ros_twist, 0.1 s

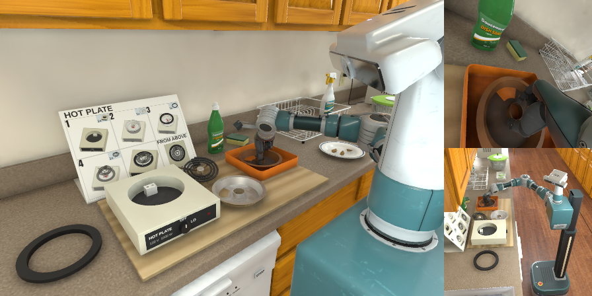R 641 -386 34, -2 -3 -100, 76 -64 0, 21, tips 16 21 124, 15 69 126, 6 45 63, -10 43 56, -22 42 51. Base. Camera -20 322 493, 72 -57 -40, -62 -79 0

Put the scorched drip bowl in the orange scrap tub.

twist: {linear: {x: 0.003, y: -0.003, z: -0.011}, angular: {x: 0.00, y: 0.00, z: 0.00}}
gripper: {position: 0.007}
thumb: {thumb_x: -0.010, thumb_y: -0.126, thumb_z: 0.025}
index: {index_x: -0.018, index_y: 0.129, index_z: 0.030}
middle: {middle_x: 0.000, middle_y: 0.000, middle_z: 0.000}
ring: {ring_x: 0.000, ring_y: 0.000, ring_z: 0.000}
little: {little_x: 0.000, little_y: 0.000, little_z: 0.000}
cmd_vel: {linear: {x: 0.000, y: 0.000}, angular: {z: 0.00}}
